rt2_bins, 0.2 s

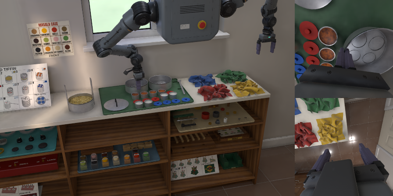R 166 -627 1125, 0 0 -100, 0 -100 0, 94. L 338 235 900, 0 0 -100, 100 0 0, 4. Base. Camera -1623 566 1822, 87 -17 -45, -22 -98 -4

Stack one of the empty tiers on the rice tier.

0 128 128 128 128 128 128 0 127 130 141 128 127 128 255 128 128 128
